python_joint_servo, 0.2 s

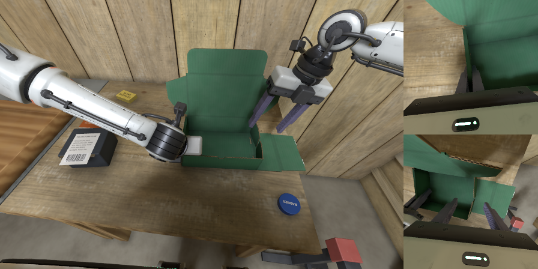R joints 95 44 -91 94 -78 82 -130, 496 -166 125, 2 22 -97, 1 -98 -22, 81. L joints 102 22 -124 120 49 -67 113, 476 85 19, 56 0 -83, 1 -100 0, 9. Torso joints 314. Base. Camera 145 5 480, 65 4 -76, 6 -100 0
right.servo_j([1.665, 0.764, -1.584, 1.641, -1.369, 1.435, -2.275])
right.gripper.move(0.081)
left.servo_j([1.788, 0.381, -2.169, 2.090, 0.853, -1.174, 1.975])
left.gripper.move(0.009)
torso.move(0.314)
base.move(0.000, 0.000, 0.000)

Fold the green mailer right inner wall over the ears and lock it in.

right.servo_j([1.673, 0.839, -1.641, 1.632, -1.391, 1.456, -2.362])
right.gripper.move(0.087)
left.servo_j([1.772, 0.373, -2.180, 2.066, 0.860, -1.161, 1.962])
left.gripper.move(0.000)
torso.move(0.311)
